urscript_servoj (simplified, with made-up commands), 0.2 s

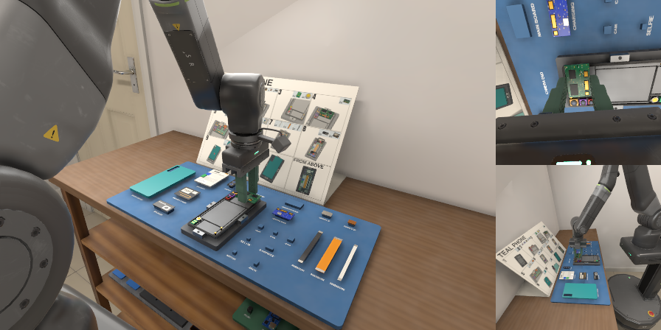R joints -13 47 97 -2 32 111, 530 36 53, 6 -1 -100, -99 10 -6, 32. Torso joints 487. Camera 44 -223 384, 80 43 -43, 48 -88 1
servoj([-0.2237, 0.8209, 1.6997, -0.0410, 0.5596, 1.9302])
rq_move(181)
set_torso([0.487])

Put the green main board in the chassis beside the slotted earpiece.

servoj([-0.2520, 0.8160, 1.7249, -0.0523, 0.5383, 1.9683])
rq_move(192)
